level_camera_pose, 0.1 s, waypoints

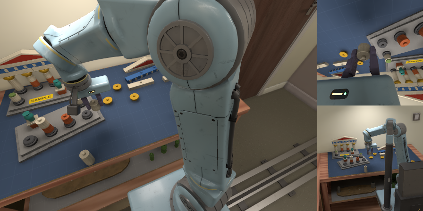R -222 372 328, 0 100 0, -92 0 -38, 27. Base. Camera 505, 0 75 66, 100 0 0
R445593332500600500408500462027 B500500500

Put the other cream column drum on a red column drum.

R421594330500600500408500461015
